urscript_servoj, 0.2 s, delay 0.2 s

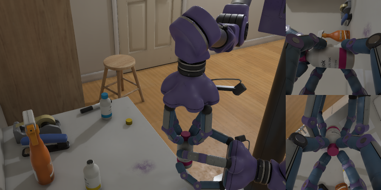R joints 65 -11 45 52 -143 83, 765 -132 173, 0 1 -100, 95 -32 0, 27, tips 0 -25 178, 22 -2 178, 3 21 178, -23 3 178. L joints 39 -11 42 108 -74 -34, 764 -131 105, 32 -95 3, -68 -25 -69, 50, tips 0 35 177, 34 3 176, -3 -34 177, -34 -3 176. Camera 1252 100 623, -68 -51 -53, -60 80 -1
servoj([1.1316, -0.1839, 0.7927, 0.9124, -2.5026, 1.4490]) # right
rq_move(220) # right
set_thumb([0.000, -0.025, 0.178]) # right
set_index([0.022, -0.002, 0.178]) # right
set_middle([0.003, 0.021, 0.178]) # right
set_ring([-0.023, 0.003, 0.178]) # right
servoj([0.6778, -0.1990, 0.7245, 1.8867, -1.2991, -0.5931]) # left
rq_move(190) # left
set_thumb([0.000, 0.035, 0.177]) # left
set_index([0.034, 0.003, 0.176]) # left
set_middle([-0.003, -0.034, 0.177]) # left
set_ring([-0.034, -0.003, 0.176]) # left

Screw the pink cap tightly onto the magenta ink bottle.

servoj([1.1249, -0.1849, 0.8158, 0.9203, -2.5157, 1.4812]) # right
rq_move(208) # right
set_thumb([0.000, -0.028, 0.178]) # right
set_index([0.028, 0.000, 0.178]) # right
set_middle([0.000, 0.029, 0.178]) # right
set_ring([-0.028, 0.000, 0.178]) # right
servoj([0.6739, -0.1999, 0.7300, 1.8854, -1.2956, -0.5924]) # left
rq_move(209) # left
set_thumb([-0.002, 0.017, 0.169]) # left
set_index([0.009, -0.016, 0.162]) # left
set_middle([0.016, -0.007, 0.162]) # left
set_ring([-0.009, 0.015, 0.163]) # left
